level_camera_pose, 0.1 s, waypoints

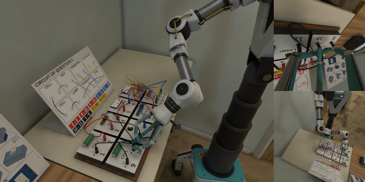R -12 626 489, -67 71 -22, -41 -60 -69, 19, tips 0 -2 197, 21 13 199, 18 -10 178. Base. Camera 711, 0 60 80, 100 0 0
R497656372433571478459440431019t500500500i500500500m500500500 B500500500

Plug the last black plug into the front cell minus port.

R497656372433571478459440431015i494496500m499500500
